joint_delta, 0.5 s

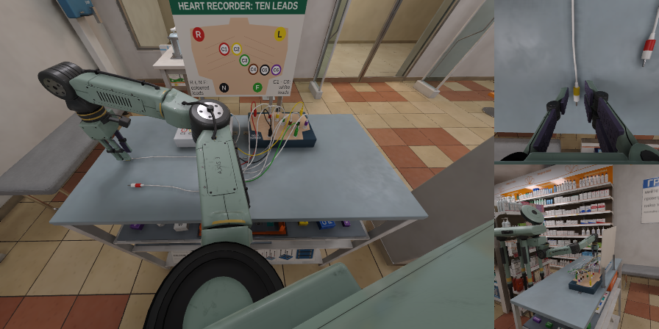R joints 16 98 -80 77 96 -101 -9, 771 235 922, 0 1 -100, -95 32 0, 27. Torso joints 618. Base. Camera 228 -28 1343, 60 -23 -76, -36 -93 0

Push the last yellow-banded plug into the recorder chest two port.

R513481484523488521505473 T501 B500500500
